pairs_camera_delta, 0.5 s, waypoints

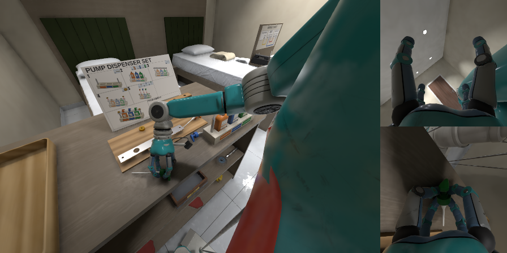R -96 163 442, -3 99 14, -75 7 -66, 19, tips 0 -16 121, 16 0 122, 0 16 122, -16 0 122. L -185 -163 -239, 81 -35 -47, -3 78 -62, 126, tips 0 73 123, 73 0 123, 0 -73 123, -73 0 123. Base. Head -52 41. Camera 1212, 0 -75 -66

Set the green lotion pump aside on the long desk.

R: position x=+0 y=-1 z=+0 rotation rx=-0.5 ry=+0.0 rz=+0.0 grip=+6 thumb thumb_x=+0 thumb_y=-3 thumb_z=+0 index index_x=+3 index_y=+0 index_z=+1 middle middle_x=+0 middle_y=+4 middle_z=+0 ring ring_x=-4 ring_y=+0 ring_z=+0 | L: position x=+0 y=+0 z=+0 | base forward=+0 left=+0 turn_left=+0.0 | head pan=+0.1 tilt=+0.0
